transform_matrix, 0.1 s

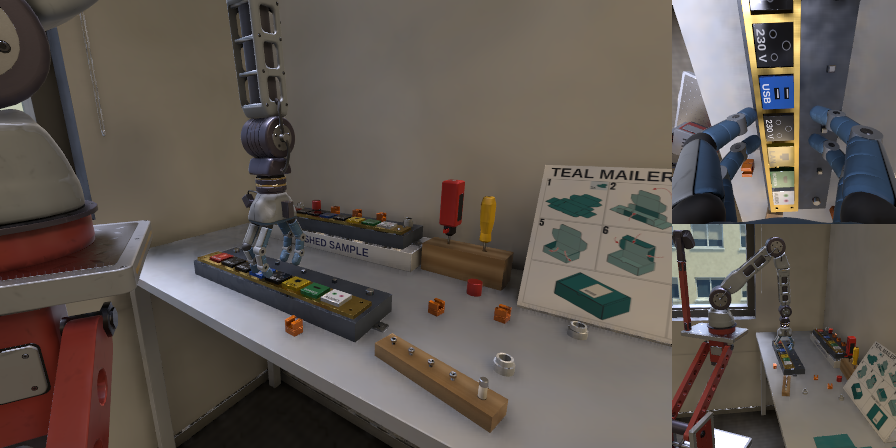R 415 -334 75, 0 0 -100, 47 -88 1, 59, tips 18 -38 147, 18 37 147, -18 38 147, -18 -37 147. Camera -221 -188 324, 88 -39 -25, -41 -91 -1
matrix: 0.884 0.468 0.004 0.415 0.468 -0.884 -0.005 -0.334 0.002 0.006 -1.000 0.075; gripper: 0.059; thumb: 0.018 -0.038 0.147; index: 0.018 0.037 0.147; middle: -0.018 0.038 0.147; ring: -0.018 -0.037 0.147

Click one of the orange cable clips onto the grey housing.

matrix: 0.897 0.441 0.003 0.386 0.441 -0.897 -0.004 -0.368 0.001 0.005 -1.000 0.086; gripper: 0.043; thumb: 0.018 -0.029 0.147; index: 0.018 0.030 0.147; middle: -0.018 0.029 0.147; ring: -0.018 -0.030 0.147
